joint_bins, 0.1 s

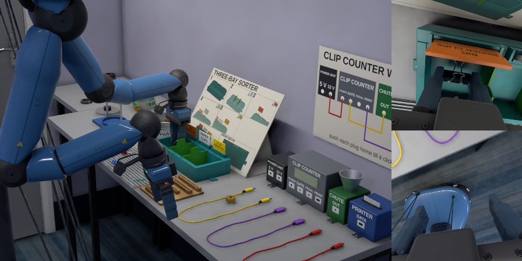R joints 6 -27 137 1 -98 -6, 303 -235 138, 21 0 -98, 0 -100 0, 94. L joints 20 24 67 0 -91 -9, 551 386 55, -1 -1 -100, 20 -98 1, 40. Torso joints 761. Base. Camera -109 -1547 851, 33 88 -35, 94 -35 0

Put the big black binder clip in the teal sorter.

128 128 128 128 128 128 255 127 130 119 127 135 129 127 128 128 128 128
